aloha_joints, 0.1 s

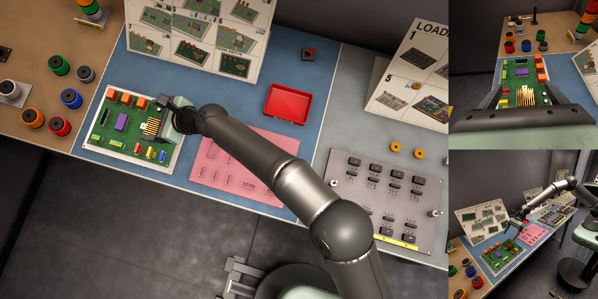R joints -45 49 15 74 52 25 97, 413 681 130, -1 78 -63, 100 2 1, 89. Torso joints 526. Base. Camera 174 403 1048, 23 7 -97, 31 -95 0
[-0.782, 0.856, 0.259, 1.299, 0.900, 0.435, 1.700, 0.81, 0.526, 0.000, 0.000, 0.000]

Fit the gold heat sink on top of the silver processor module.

[-0.747, 0.745, 0.264, 1.398, 0.906, 0.460, 1.702, 0.87, 0.526, 0.000, 0.000, 0.000]
